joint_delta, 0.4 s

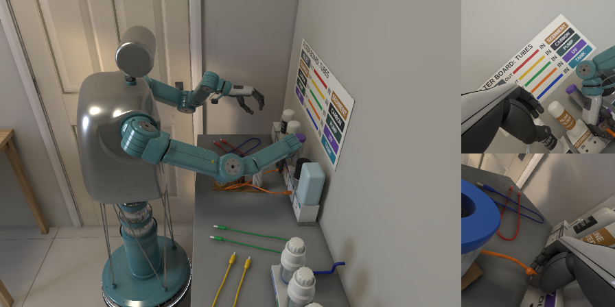R joints 68 15 -42 48 73 -73 -62, 631 -135 49, 8 -2 -100, 25 97 0, 11, tips 17 33 125, 22 59 126, 5 58 126. L joints 60 13 -46 118 11 -83 39, 550 -3 282, 52 -20 -83, -77 30 -56, 27, tips 15 -25 125, 21 -67 125, 4 -68 125. Torso joints 315. Base. Camera 46 -1133 928, 27 77 -58, 95 -31 3

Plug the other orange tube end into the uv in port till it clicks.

R459531498596486509541508t500496499i500505499m500505499 L500500500500500500500499t500500500i500500500m500501500 B500500500
